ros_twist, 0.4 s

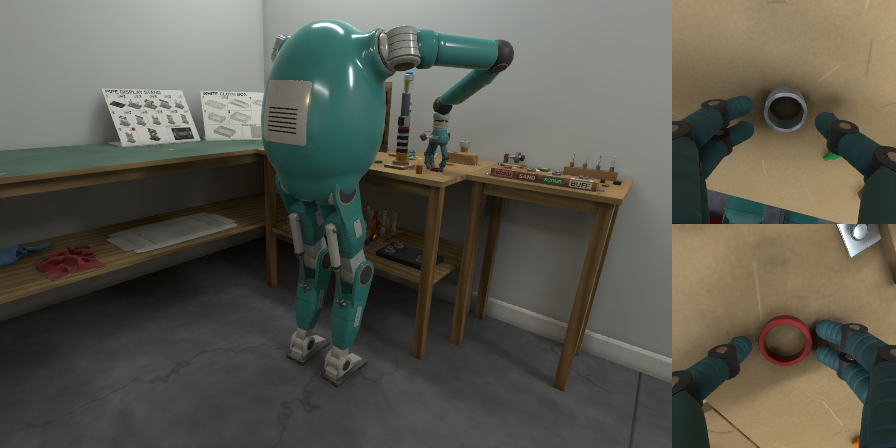R 414 -208 797, -1 0 -100, 50 87 -1, 51, tips 0 -35 146, 12 33 147, -12 34 147. L 418 127 831, 1 1 -100, 31 -95 0, 49, tips 0 34 146, 12 -33 147, -12 -32 147. Base. Camera -1064 -870 1074, 75 58 -32, 63 -78 3

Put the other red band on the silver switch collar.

right_twist: {linear: {x: 0.000, y: -0.001, z: -0.002}, angular: {x: 0.00, y: 0.00, z: 0.00}}
right_gripper: {position: 0.042}
right_thumb: {thumb_x: 0.000, thumb_y: 0.013, thumb_z: 0.000}
right_index: {index_x: 0.000, index_y: -0.014, index_z: -0.001}
right_middle: {middle_x: 0.000, middle_y: -0.014, middle_z: 0.000}
left_twist: {linear: {x: 0.000, y: 0.000, z: 0.000}, angular: {x: 0.00, y: 0.00, z: 0.00}}
left_gripper: {position: 0.050}
left_thumb: {thumb_x: 0.000, thumb_y: 0.000, thumb_z: 0.000}
left_index: {index_x: 0.000, index_y: 0.000, index_z: 0.000}
left_middle: {middle_x: 0.000, middle_y: 0.000, middle_z: 0.000}
cmd_vel: {linear: {x: 0.000, y: 0.000}, angular: {z: 0.000}}
